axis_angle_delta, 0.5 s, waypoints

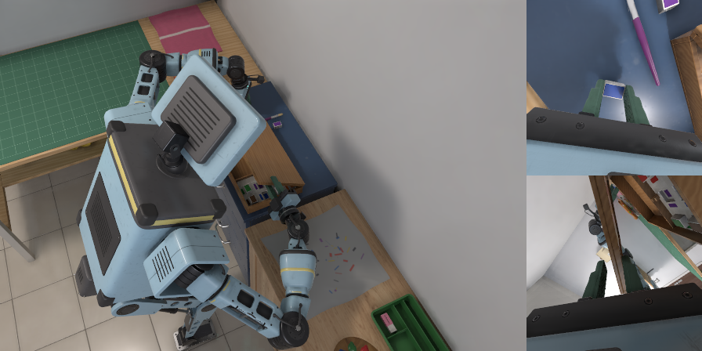R 427 -13 152, 1 100 0, -57 1 -82, 25. L 534 442 43, 16 -12 -98, -62 -78 0, 31. Base. Camera 31 -759 1445, 25 50 -83, 91 -42 1

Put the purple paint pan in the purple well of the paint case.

right position: 0.0 0.0 0.0; rotation: 0.54 -0.52 -0.66 0.1; gripper: 2.5
left position: 0.2 -0.2 -2.0; rotation: -0.02 -0.84 0.53 0.2; gripper: 0.0
base: 0.0 0.0 0.0
